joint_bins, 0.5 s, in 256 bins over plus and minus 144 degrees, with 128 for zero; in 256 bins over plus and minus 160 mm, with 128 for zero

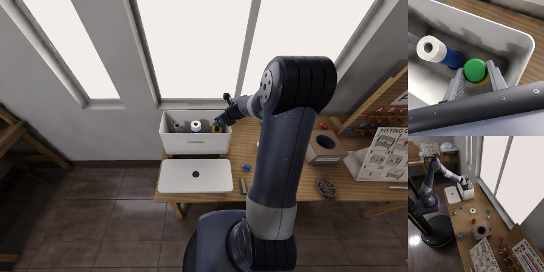R joints 0 37 94 47 31 101, 587 82 220, 43 37 -82, 66 -75 0, 39. Torso joints 532. Base. Camera 18 154 802, 63 0 -78, 0 -100 0

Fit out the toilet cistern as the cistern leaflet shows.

128 130 128 130 127 125 64 128 128 128 128
